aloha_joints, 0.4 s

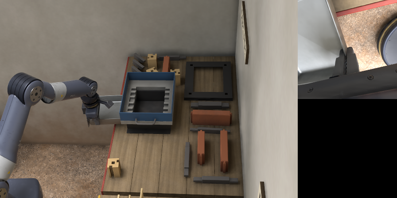R joints -58 54 69 1 53 57, 353 481 34, 3 8 -100, 2 -100 -8, 3. Torso joints 410. Base. Camera 738 -861 1465, -8 71 -69, 100 3 -8
[-1.016, 0.941, 1.197, 0.021, 0.923, 0.989, 0.03, 0.410, 0.000, 0.000, 0.000]

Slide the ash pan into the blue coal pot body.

[-0.996, 0.943, 1.188, 0.029, 0.915, 0.966, 0.00, 0.410, 0.000, 0.000, 0.000]
